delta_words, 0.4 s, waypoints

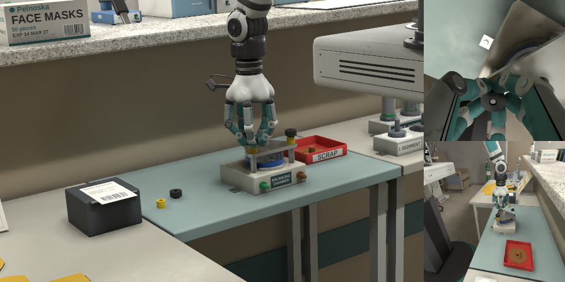R 66 410 1501, 0 100 0, 99 0 10, 20, tips 0 -18 146, 13 -11 146, 12 12 146, -6 18 145, -20 -2 147. Base. Camera 532, -2 26 96, 100 6 0

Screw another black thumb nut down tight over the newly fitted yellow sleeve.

R down 1 near 1 cw 1 open 3t500498500i502500500m499501500r498501500l498499500 B500500500
